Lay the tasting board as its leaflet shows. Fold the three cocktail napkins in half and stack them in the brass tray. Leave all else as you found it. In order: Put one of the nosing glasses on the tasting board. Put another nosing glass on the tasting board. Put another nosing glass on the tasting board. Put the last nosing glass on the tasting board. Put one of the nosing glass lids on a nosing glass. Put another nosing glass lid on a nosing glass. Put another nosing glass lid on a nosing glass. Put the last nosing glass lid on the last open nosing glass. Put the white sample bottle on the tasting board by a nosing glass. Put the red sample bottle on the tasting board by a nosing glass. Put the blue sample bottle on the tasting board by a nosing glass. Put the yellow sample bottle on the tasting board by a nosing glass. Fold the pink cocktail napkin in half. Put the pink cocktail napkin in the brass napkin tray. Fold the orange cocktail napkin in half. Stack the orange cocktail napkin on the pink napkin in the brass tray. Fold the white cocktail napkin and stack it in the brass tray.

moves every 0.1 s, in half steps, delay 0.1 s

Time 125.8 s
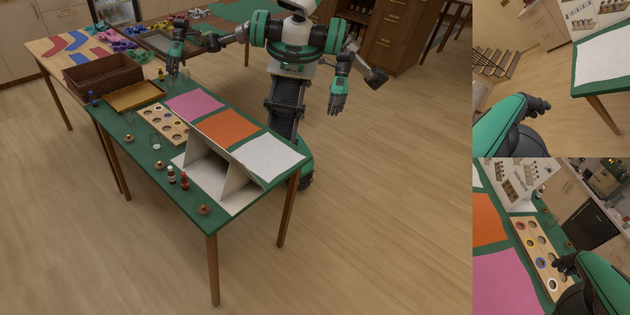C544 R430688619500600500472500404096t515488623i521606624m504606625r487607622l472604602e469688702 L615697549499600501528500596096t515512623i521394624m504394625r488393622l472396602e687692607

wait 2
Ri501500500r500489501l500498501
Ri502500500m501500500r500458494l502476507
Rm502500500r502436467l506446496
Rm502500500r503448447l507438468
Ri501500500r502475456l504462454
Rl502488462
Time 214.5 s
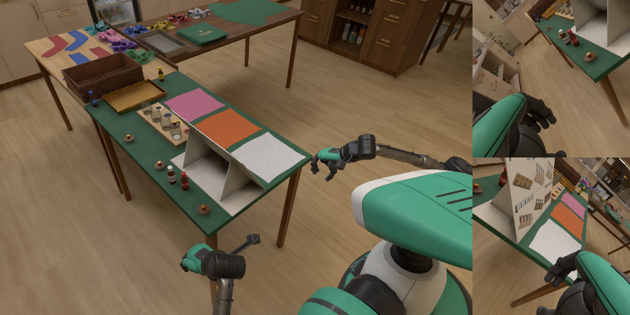C544 R574697433500600500434499575036t515521624i523572626m506572625r490540566l478540559e675674413 L474697343500600500567500426041t515481624i521425625m504425625r488424622l473422610e489689251

B500558501
B500555501
B500552500
B500549500
B500545500
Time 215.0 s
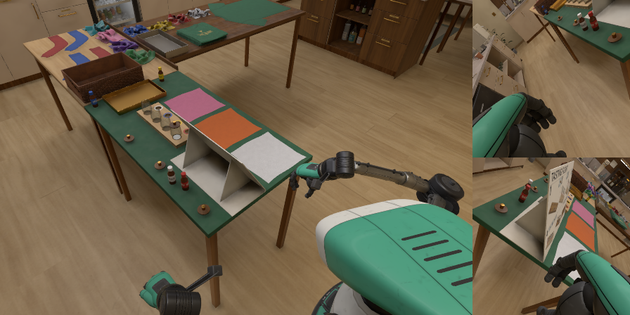C544 R555696416500600500433499575036t515521624i523572626m506572625r490540566l478540559e654674395 L455697326500600500567500426041t515481624i521425625m504425625r488424622l473422610e468689233

B500542501
B500538500
B500534500
B500530500
B500526501
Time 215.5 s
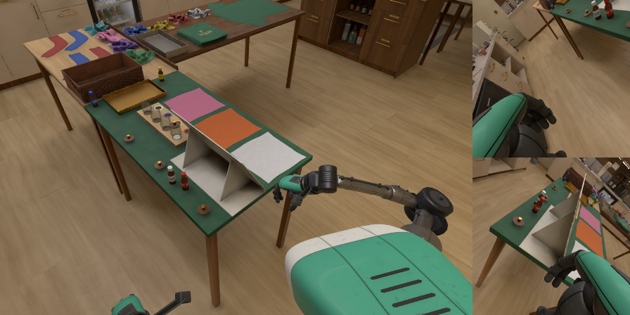C544 R541696403500600500433499575036t515521624i523572626m506572625r490540566l478540559e640674383 L441697313500600500567500426041t515481624i521425625m504425625r488424622l473422610e454689220

B500521500
B500516500
B500511500
B500507500
hold
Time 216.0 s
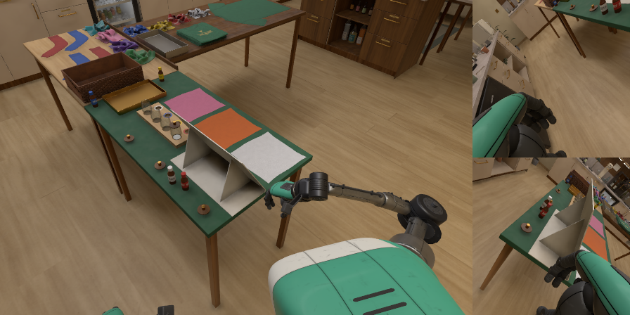C544 R535696398500600500433499575036t515521624i523572626m506572625r490540566l478540559e634674377 L435697308500600500567500426041t515481624i521425625m504425625r488424622l473422610e449689215

B500503496
B500505490
B500509482
B500512475
B501516468
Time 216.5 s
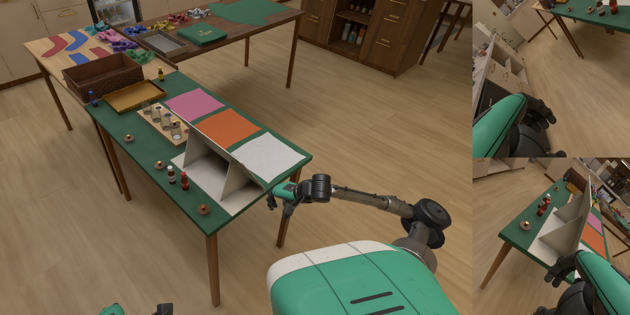C544 R539697397499600500438499578036t515521624i523572626m506572625r490540566l478540559e636674371 L434697312500600500563500422041t515481624i521425625m504425625r488424622l473422610e443689218

B501519461
B501523455
B501526448
B501529443
B502532437
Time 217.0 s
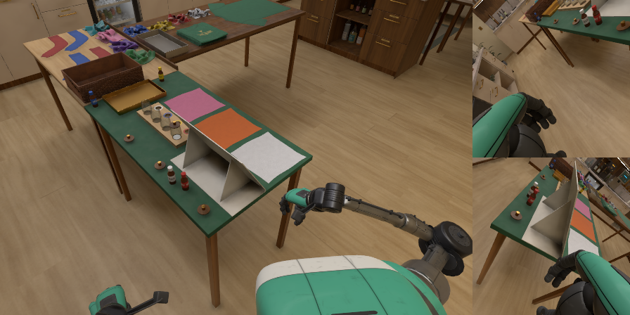C544 R550697390499600500452499588036t515521624i523572626m506572625r490540566l478540559e641674349 L432697325500600500548500412041t515481624i521425625m504425625r488424622l473422610e425689229

B502534432
B503536427
B503538424
B503541420
B503542417
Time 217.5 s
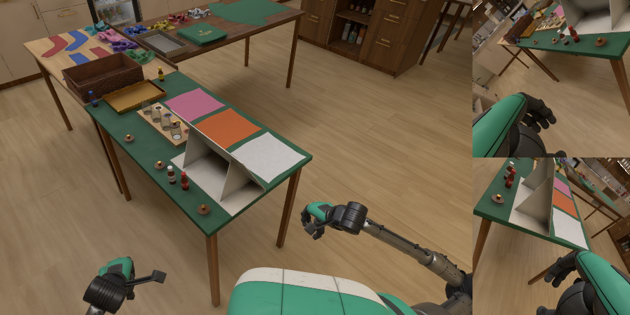C544 R563697378499600500475499597036t515521624i523572626m506572625r490540566l478540559e641674314 L432697343500600500526500403041t515481624i521425625m504425625r488424622l473422610e402689254

B503544414
B503545412
B503545410
B504545410
B504546410
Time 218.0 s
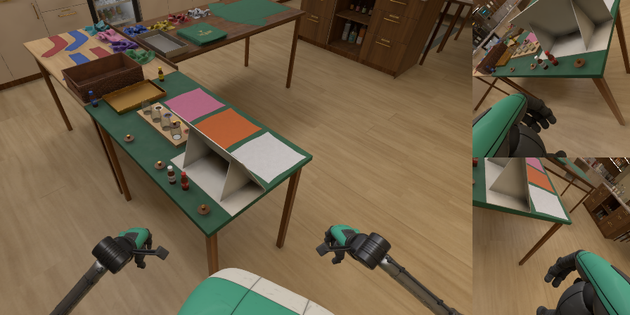C544 R574696357500600501506499600036t515521624i523572626m506572625r490540566l478540559e629674273 L439697364500600500495500400041t515481624i521425625m504425625r488424622l473422610e383689289

B504546410
B504545410
B504544412
B503543414
B503542416
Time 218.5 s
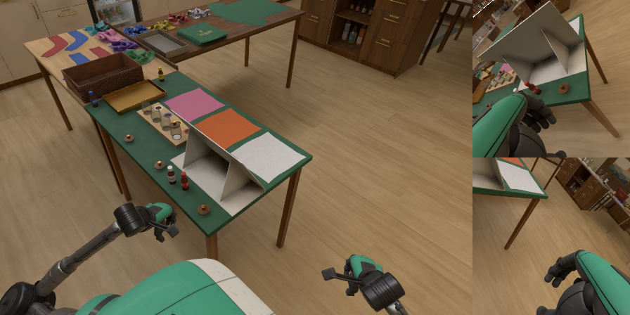C544 R579697333500600501539499592036t515521624i523572626m506572625r490540566l478540559e604674238 L454697385500600500461500408041t515481624i521425625m504425625r488424622l473422610e376689330

B503541419
B503539423
B502537427
B502535432
B502532437
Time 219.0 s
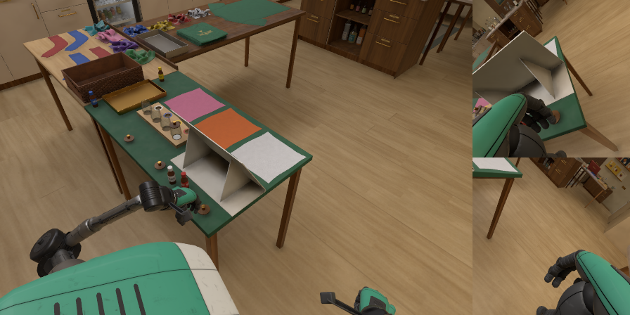C544 R577696316500600501560499580036t515521624i523572626m506572625r490540566l478540559e576674215 L468697396500600500440500420041t515481624i521425625m504425625r488424622l473422610e380689364

B502529442
B501526448
B501523454
B501520461
B501517467
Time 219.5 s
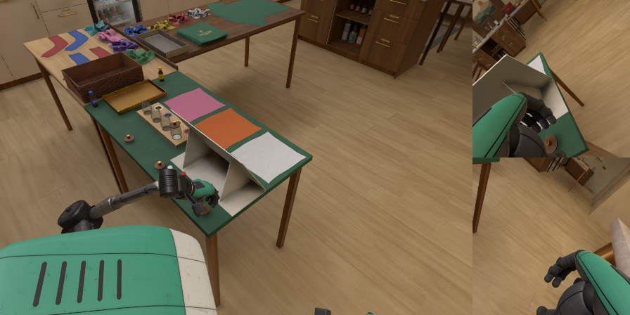C544 R572696302500600501574499567036t515521624i523572626m506572625r490540566l478540559e554674204 L481697402500600500426500432041t515481624i521425625m504425625r488424622l473422610e388689386

B500513474
B500509481
B500506489
hold
hold
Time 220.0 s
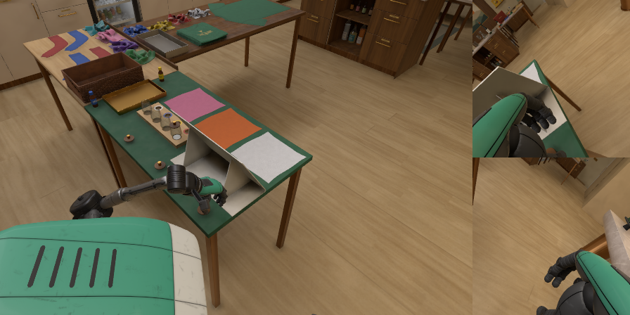C544 R571696299500600501577499564036t515521624i523572626m506572625r490540566l478540559e546674201 L485697403500600500423500436041t515481624i521425625m504425625r488424622l473422610e391689393

hold
hold
B500502500
B499507500
B499514501
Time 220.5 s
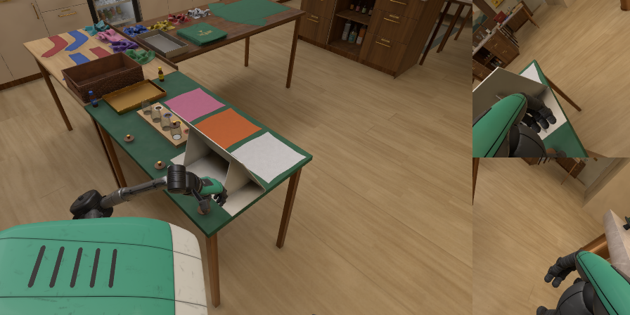C544 R570697300500600501577499564036t515521624i523572626m506572625r490540566l478540559e545674202 L484697404500600500423500436041t515481624i521425625m504425625r488424622l473422610e390689394

B498522501
B498529502
B497536502
B497542502
B496548502
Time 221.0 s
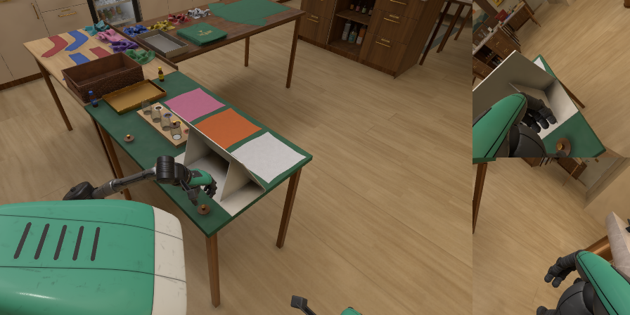C544 R558697313500600501577499564036t515521624i523572626m506572625r490540566l478540559e535674214 L471697417500600500424500436041t515481624i521425625m504425625r488424622l473422610e379689405

B496552503
B496556503
B496559502
B495561503
B495562503
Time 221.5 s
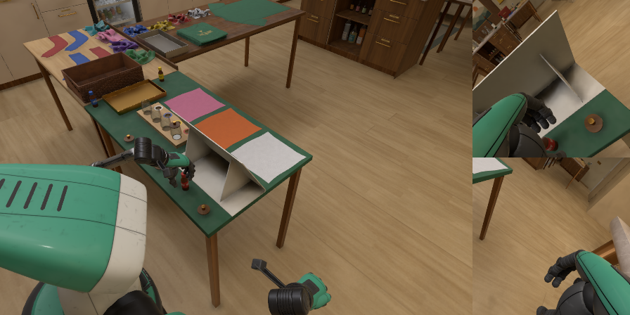C544 R537697336500600501576500565036t515521624i523572626m506572625r490540566l478540559e516674235 L449697438500600500424500435041t515481624i521425625m504425625r488424622l473422610e358689425

B495563503
B495562503
B495560503
B495558503
B496554502
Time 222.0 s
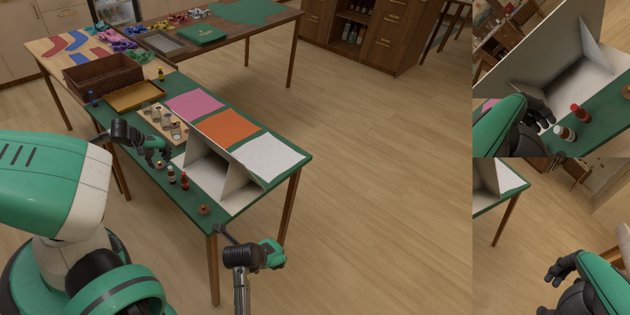C544 R516696357500600500575499566036t515521624i523572626m506572625r490540566l478540559e494674258 L428697458500600500425500434041t515481624i521425625m504425625r488424622l473422610e334689446

B496549502
B497544502
B497539502
B498532502
B498525502
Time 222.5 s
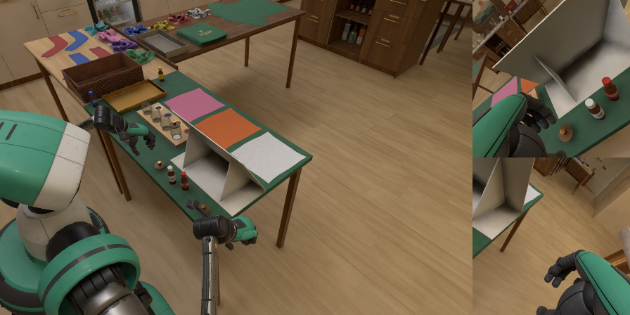C544 R500696374500600500575499566036t515521624i523572626m506572625r490540566l478540559e479674274 L410697475500600500425500433041t515481624i521425625m504425625r488424622l473422610e318689461

B498518501
B499510500
B500505500
B500505500
B500510500
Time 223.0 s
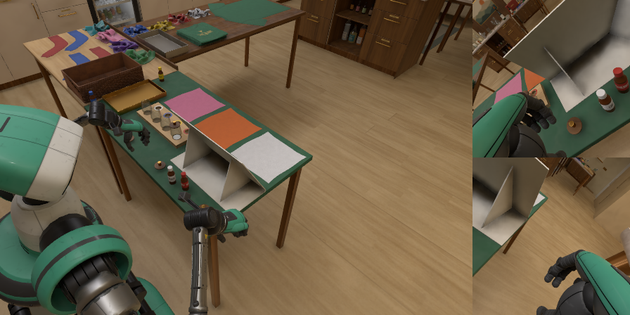C544 R497697377500600501575499566036t515521624i523572626m506572625r490540566l478540559e475674278 L407697477500600500425500433041t515481624i521425625m504425625r488424622l473422610e314689465

B500516500
B501522500
B501528500
B501533500
B501538500
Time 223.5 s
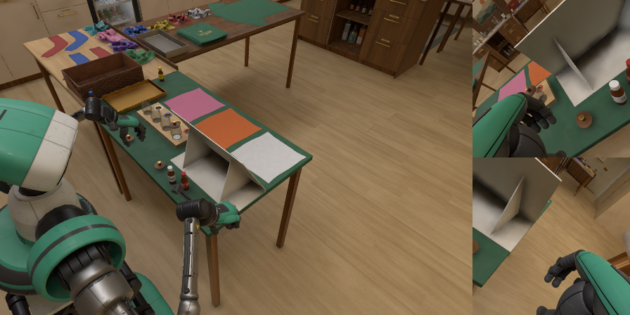C544 R489697386500600501575499566036t515521624i523572626m506572625r490540566l478540559e468674287 L400697487500600500425500433041t515481624i521425625m504425625r488424622l473422610e306689474

B501543500
B501548500
B501552500
B501556500
B501560499
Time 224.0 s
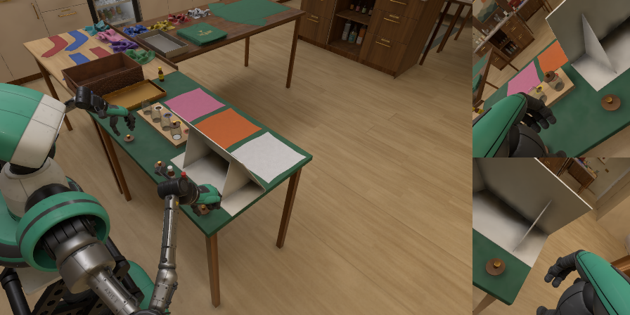C544 R473697405500600501575499566036t515521624i523572626m506572625r490540566l478540559e452674306 L383697506500600500425500433041t515481624i521425625m504425625r488424622l473422610e290689493

B502562499
B502564500
B502566500
B501568500
B502569500
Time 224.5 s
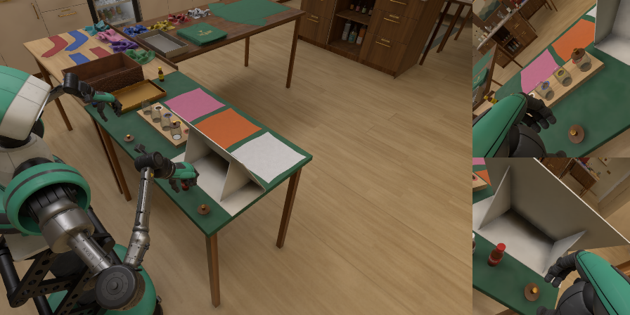C544 R452697430500600501575499566036t515521624i523572626m506572625r490540566l478540559e430674331 L362697531500600500425500434041t515481624i521425625m504425625r488424622l473422610e269689518

B501569500
B502568499
B501567500
B502566500
B501564500
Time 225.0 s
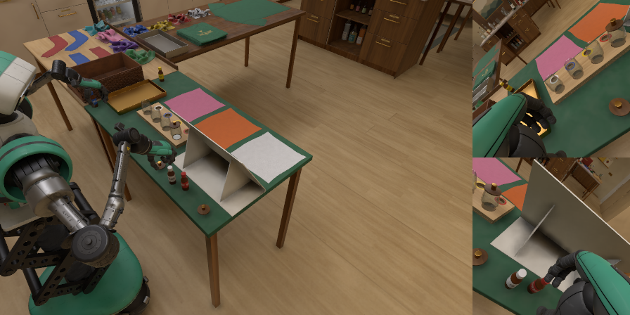C544 R430697456500600501575499566036t515521624i523572626m506572625r490540566l478540559e408674358 L340697557500600500425500434041t515481624i521425625m504425625r488424622l473422610e246689544

B502561500
B501558500
B502555500
B501551500
B501547500
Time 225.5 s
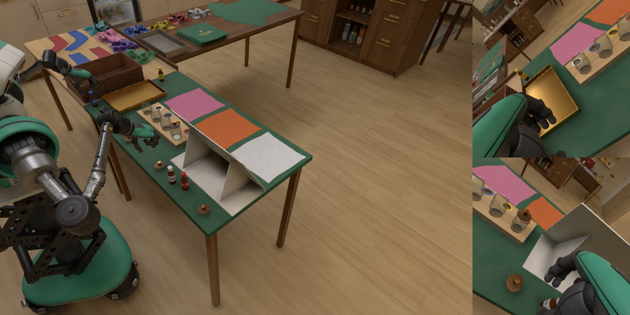C544 R411696479500600500575499566036t515521624i523572626m506572625r490540566l478540559e389674380 L321697580500600500425500434041t515481624i521425625m504425625r488424622l473422610e228689567

B501542499
B501537499
B501532500
B500526500
B500520500
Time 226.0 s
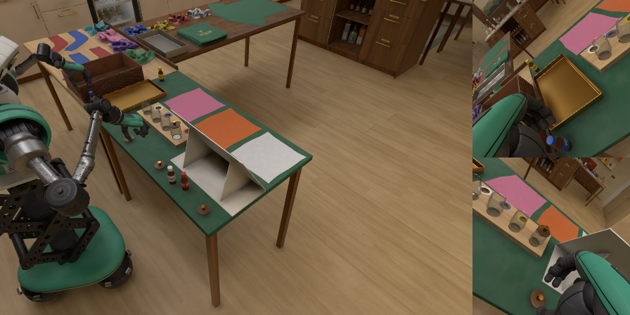C544 R398696493500600500575500566036t515521624i523572626m506572625r490540566l478540559e377674394 L309697594500600500425500434041t515481624i521425625m504425625r488424622l473422610e216689581

B500514500
B501509500
hold
hold
hold
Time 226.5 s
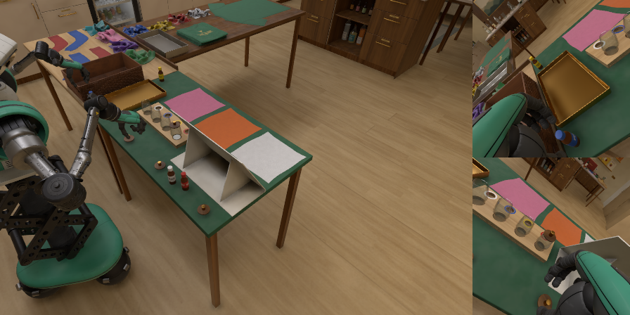C544 R396697496500600500575499566036t515521624i523572626m506572625r490540566l478540559e375674397 L307697597500600500425500434041t515481624i521425625m504425625r488424622l473422610e214689584

hold
hold
hold
hold
hold
R504502497
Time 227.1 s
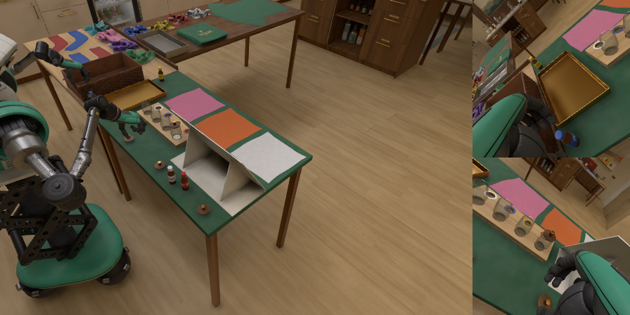C544 R396697495500600501575499566036t515521624i523572626m506572625r490540566l478540559e375674397 L307697597500600500425500434041t515481624i521425625m504425625r488424622l473422610e214689584

R508504497500502500500
R518510495500506500500
R527516491500508500500
R537524487500510500500
R545528484500510500500
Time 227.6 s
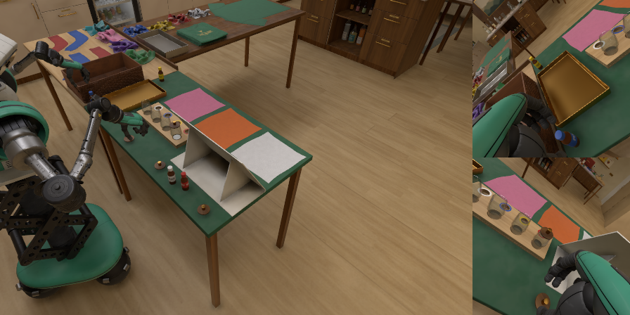C544 R401699494500600501578500563036t515521624i523572626m506572625r490540566l478540559e373677396 L307697596500600500425500434041t515481624i521425625m504425625r488424622l473422610e214689584

R551532482498514499500
R553536481498514499500
R550544484498512499500
R542554487500510500500
R530558492
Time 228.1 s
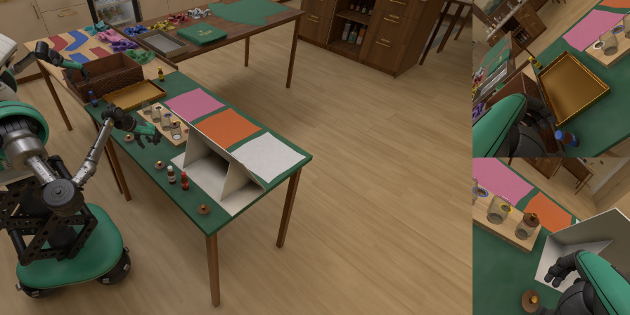C544 R413709490500600500584500554036t515521624i523572626m506572625r490540566l478540559e371680396 L307697596500600500425500434041t515481624i521425625m504425625r488424622l473422610e214689584

R518558495
R510550498
R507538499
R504526500
R503516499
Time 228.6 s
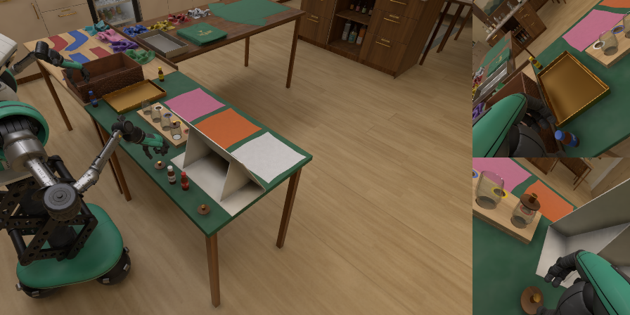C544 R418721490500600500585500553036t515521624i523572626m506572625r490540566l478540559e369684396 L307697596500600500425500434041t515481624i521425625m504425625r488424622l473422610e214689584

hold
hold
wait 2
R502502501
R502506501
R504514502
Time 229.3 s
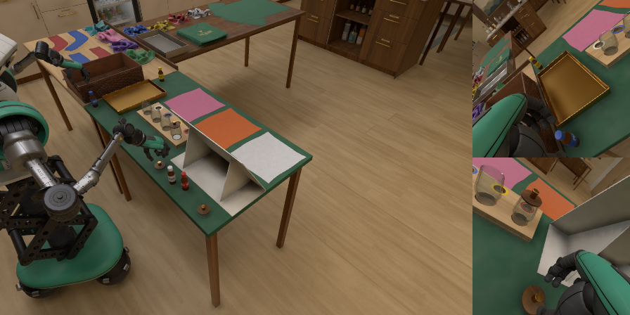C544 R418723490500600500585500553036t515521624i523572626m506572625r490540566l478540559e369685396 L307697596500600500425500434041t515481624i521425625m504425625r488424622l473422610e214689584

R505518503498500499500
R508524502
R506528501
R502530501
R500524500
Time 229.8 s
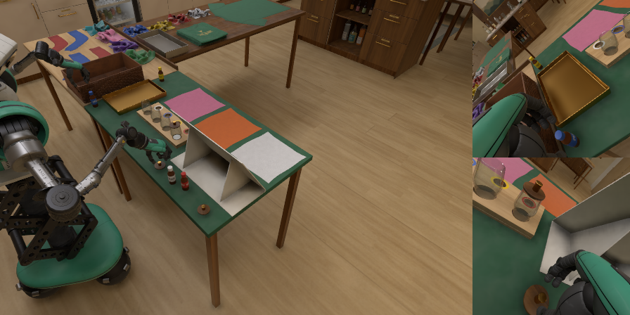C544 R419729490500600499585500553036t515521624i523572626m506572625r490540566l478540559e368687397 L307697596500600500425500434041t515481624i521425625m504425625r488424622l473422610e214689584

R498518499
R500510500
R500504500
hold
hold
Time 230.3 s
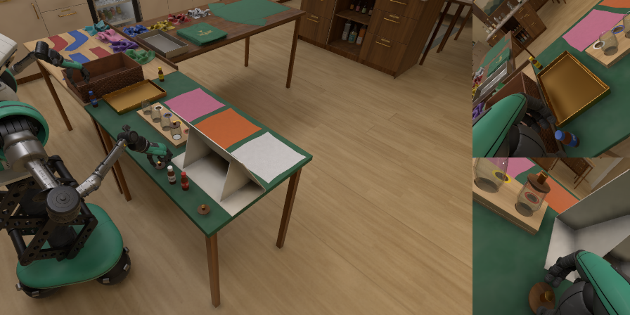C544 R419732490500600500585500553036t515521624i523572626m506572625r490540566l478540559e368688397 L307697596500600500425500434041t515481624i521425625m504425625r488424622l473422610e214689584

Rt500506500i500494500m500496501
hold
Ri500494500m500495500
Rt500505500i500494500m500494500
Rt500504500i500494500m500494500
Rt500504500i500494500m500495500
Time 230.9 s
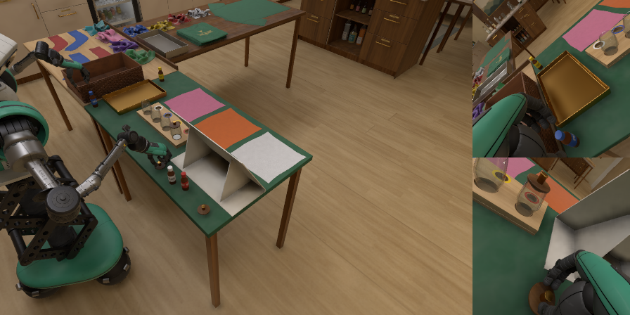C544 R419732490500600500585500553019t515529625i523562626m506564626r490540566l478540559e368688397 L307697596500600500425500434041t515481624i521425625m504425625r488424622l473422610e214689584

Rt500504500i500494500m500494500
Rt500505500i500494500m500494500
Rt500505500i500494500m500494500
Rt500503500i500493500m500494500
Rt500500499i500499499m500494499
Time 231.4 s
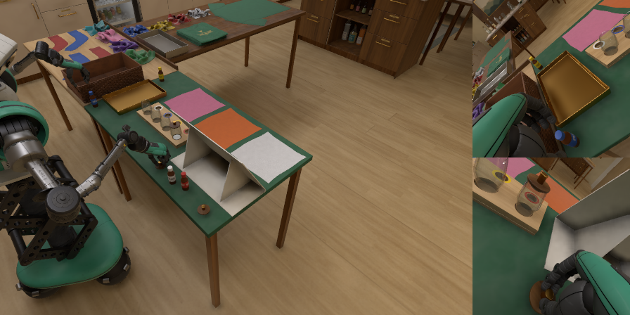C544 R419732490500600500585500553008t515533625i524556626m506557626r490540566l478540559e368688397 L307697596500600500425500434041t515481624i521425625m504425625r488424622l473422610e214689584

Rt500504499i499496498m500498499
Rt501510497i499495498m500498498r500500499l500500499
Rt501512497r500500497l501500497
Rt501510497
Rt501509498r500500497
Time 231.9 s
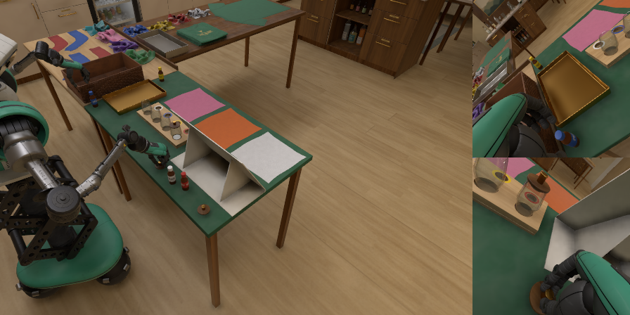C544 R419732490500600500585500553006t515534624i525554626m506555625r490540564l479540557e368688397 L307697596500600500425500434041t515481624i521425625m504425625r488424622l473422610e214689584

Rt501508498m500496498r500500497l500500498
Ri498494498l500500498
Rr500500497l500500498
R500498500
R500492500r500501498l500501498
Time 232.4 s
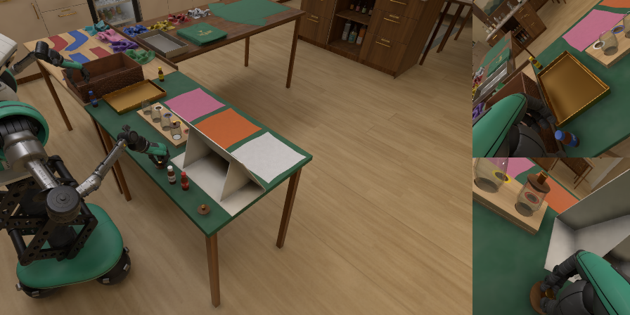C544 R419732490500600500585500553005t515534624i524554626m507555625r490540560l479540554e368688397 L307697596500600500425500434041t515481624i521425625m504425625r488424622l473422610e214689584

R500480500e507486499
R500468500
R499454502t502508498r499501499l500501499
R495442506502500501500
R487438518
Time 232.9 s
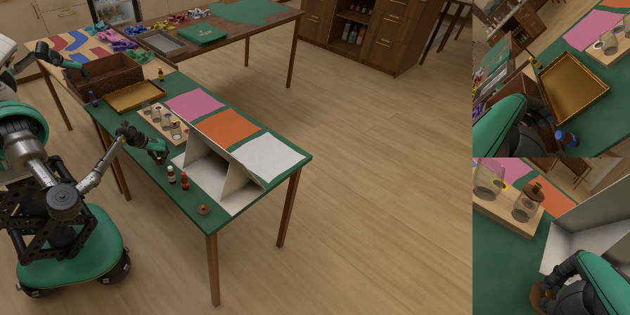C544 R419723491500600500585500553006t515534625i524554626m507555625r490541558l478541552e370685397 L307697596500600500425500434041t515481624i521425625m504425625r488424622l473422610e214689584

R474446536502496501500
R462454551499492502500
R456462559499490502500
R454466562500490500500t502510497r500501499
R454468562500490500500i498494497
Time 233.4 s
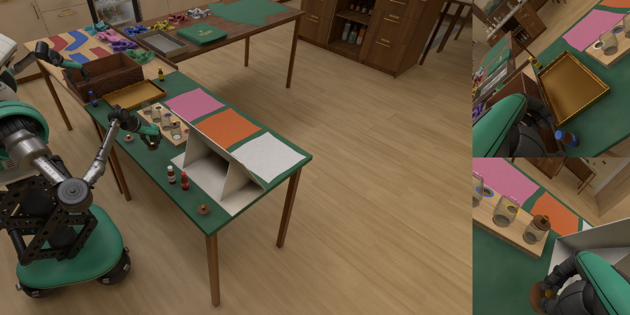C544 R410712503500600500582500558006t515534625i524554626m507555625r490542558l478542552e376688407 L307697596500600500425500434041t515481624i521425625m504425625r488424622l473422610e214689584

R458468564502490501500r500501498l500500499
R462470566502490501500i498493497
R474472572502492501500t501511497r500501499
R488476576500494500500
R505480578500494500500
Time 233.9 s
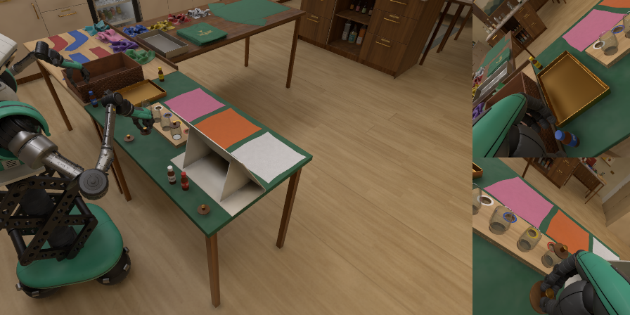C544 R402704520500600500577500564005t515535624i524555626m507555625r490543556l478542551e382695427 L307697596500600500425500434041t515481624i521425625m504425625r488424622l473422610e214689584

R518486578
R528488576i498492497m499495498
R533490574500498500500
R536492573
R539494572503498499500
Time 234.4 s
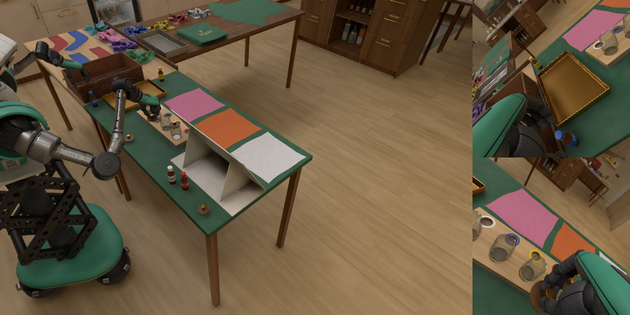C544 R408701539499600499575501566005t515535624i524554626m506555625r490543556l478542551e385694449 L307697596500600500425500434041t515481624i521425625m504425625r488424622l473422610e214689584

R541498566503498499500
R544504557
R540514541
R527526522
R514530509
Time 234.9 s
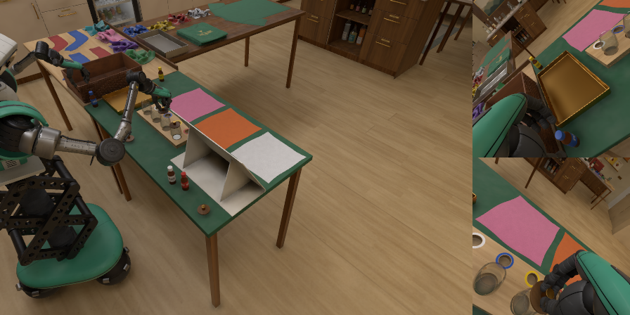C544 R417703553499600500575501567005t515535624i524554626m506555625r490543556l478542551e385691460 L307697597500600500425500434041t515481624i521425625m504425625r488424622l473422610e214689584

R504524500
R501514498
hold
hold
hold
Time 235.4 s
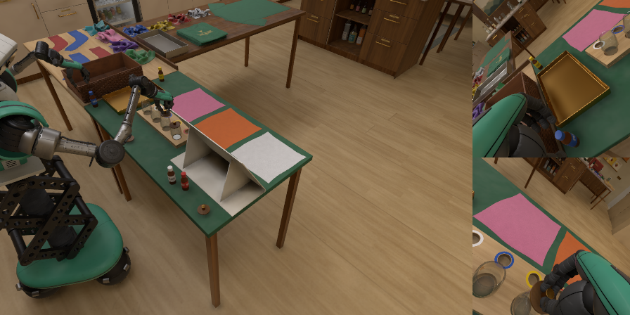C544 R418707553500600500575500566005t515535624i524554626m506555625r490543556l478542551e384693459 L307697596500600500425500434041t515481624i521425625m504425625r488424622l473422610e214689584

hold
R496498498
R495500497
R493500497
R495502496
R497502496
R498504499
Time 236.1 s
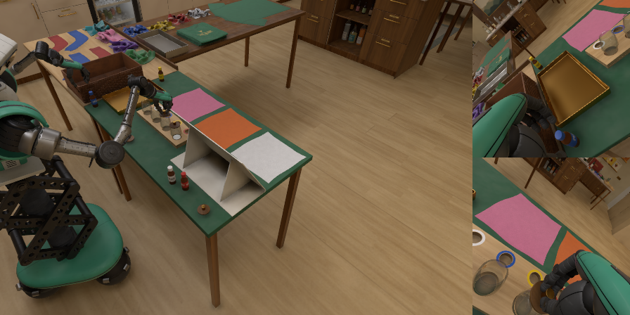C544 R417707552500600500575500567005t515535624i524554626m506555625r490543556l478542551e384693458 L307697596500600500425500434041t515481624i521425625m504425625r488424622l473422610e214689584

R500506500
R500508500
R500506500
R500506500
R500506500
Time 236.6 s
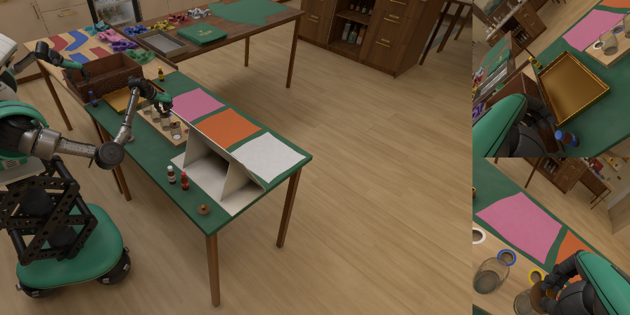C544 R417709552500600500575500566005t515535624i524554626m506555625r490543556l478542551e384694458 L307697596500600500425500434041t515481624i521425625m504425625r488424622l473422610e214689584

R498506499
R498506499
R500506500
hold
hold
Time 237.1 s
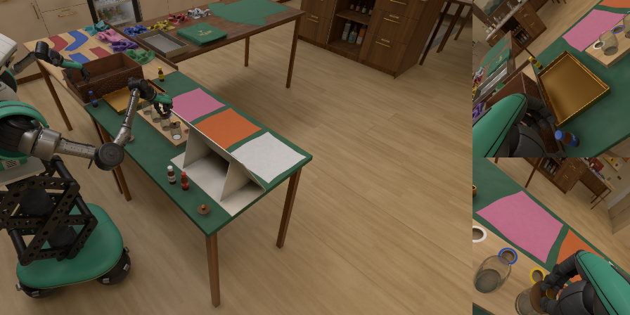C544 R417710552500600500575500567005t515535624i524554626m506555625r490543556l478542551e383694458 L307697596500600500425500434041t515481624i521425625m504425625r488424622l473422610e214689584

hold
Rt501506499i499496499m500498499
Rt500501500i500499500m500499500
Rt500499500i500501500m500501500
Rt500499500i500502500m500502500
Rt500498500i500503500m500503500
Rt500498500i500503500m500503500
Rt500491499i500512499m500509500r500498503l500499501
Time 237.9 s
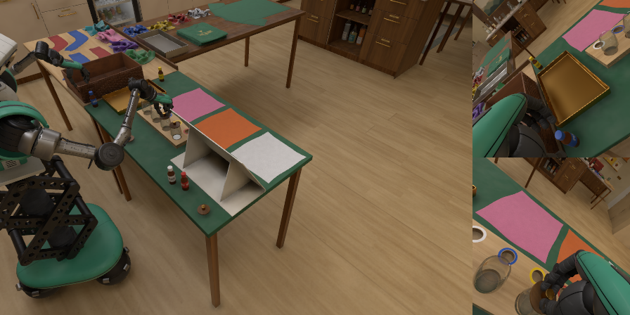C544 R417710552500600500575500567010t515532625i525557626m506558625r490543556l478542551e383694458 L307697596500600500425500434041t515481624i521425625m504425625r488424622l473422610e214689584

Rt500485499i500517499m500514500r500497504l501498505
Rt500486499i499517499r500498507l500499504
Rt500495500i499508500
Rt500501500i499501500r500500504l500500502
Ri500498501l500500503
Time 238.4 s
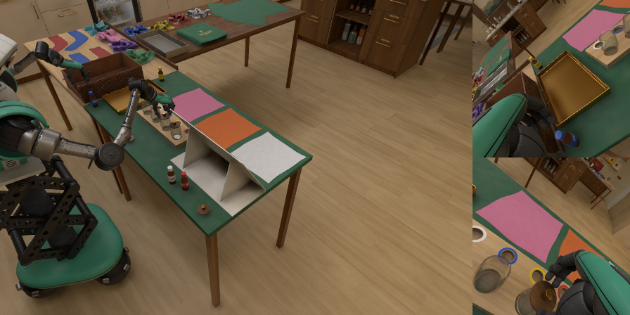C544 R417710552500600500575500567038t515520624i524573625m506572625r490540564l478540556e383695458 L307697596500600500425500434041t515481624i521425625m504425625r488424622l473422610e214689584

Rt500502500m501500500r500500502l501500502
Rr500500502l501500502
Ri500499500
hold
Rl500499501
R500496500
R500490500
R500476500
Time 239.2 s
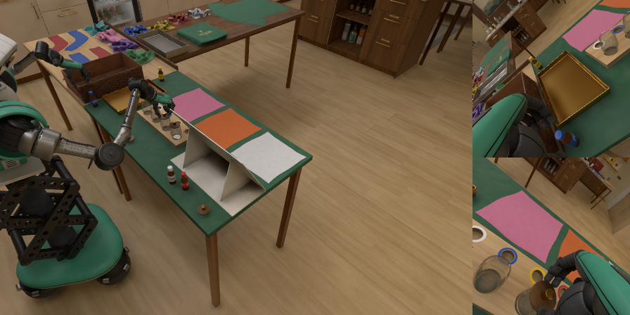C544 R417710552500600500575500566036t515521624i524572626m507572625r490540566l478539559e384694458 L307697596500600500425500434041t515481624i521425625m504425625r488424622l473422610e214689584

R500460500
R492452489498500499500
R480450473
R466462450500502500500
R453482431500504500500e504508442
